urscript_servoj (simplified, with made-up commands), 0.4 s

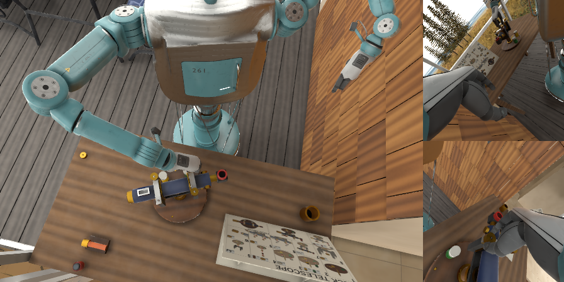R joints 108 42 -123 111 109 -30 -26, 418 -104 232, 1 -1 -100, 19 98 -1, 10, tips 15 29 124, 16 65 125, 6 44 68. L joints 66 141 -84 129 138 -50 -73, 171 460 305, 0 0 -100, -77 64 0, 33, tips 15 -14 124, 15 -80 125, 6 -44 74. Torso joints 400. Base. Camera 645 -72 1122, -34 6 -94, 10 99 2
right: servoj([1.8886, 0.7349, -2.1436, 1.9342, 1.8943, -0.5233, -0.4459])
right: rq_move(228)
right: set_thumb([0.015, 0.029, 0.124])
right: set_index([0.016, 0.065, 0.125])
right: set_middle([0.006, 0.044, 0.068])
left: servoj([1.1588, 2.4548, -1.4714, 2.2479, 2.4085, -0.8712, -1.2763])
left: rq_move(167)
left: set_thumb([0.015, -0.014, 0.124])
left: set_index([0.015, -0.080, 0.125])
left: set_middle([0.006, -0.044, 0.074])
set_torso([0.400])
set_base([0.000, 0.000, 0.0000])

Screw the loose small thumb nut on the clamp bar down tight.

right: servoj([1.9763, 0.7208, -2.2603, 2.0996, 1.1543, -0.4641, 0.6335])
right: rq_move(255)
right: set_thumb([0.017, 0.035, 0.123])
right: set_index([0.016, 0.059, 0.124])
right: set_middle([0.006, 0.044, 0.063])
left: servoj([1.1579, 2.4526, -1.4781, 2.2498, 2.4040, -0.8644, -1.2778])
left: rq_move(166)
left: set_index([0.016, -0.080, 0.125])
set_torso([0.402])
set_base([0.000, 0.000, 0.0002])
